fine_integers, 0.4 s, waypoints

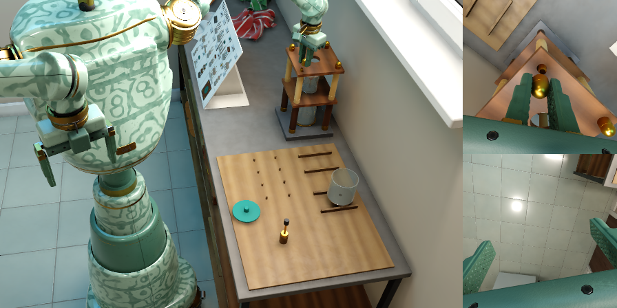R 430 -180 617, 1 0 -100, 0 100 0, 110. L 59 697 347, 0 0 -100, -99 -14 0, 19. Base. Camera 1130 -309 1314, -59 40 -70, 53 85 3
42955,-18018,61739,-13,31318,-73,11000,5885,69669,34724,23683,-20631,26,1893,0,0,0

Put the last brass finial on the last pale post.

42961,-18018,61734,-15,31321,-76,11000,5925,69161,34421,23672,-20639,25,889,1,1,0
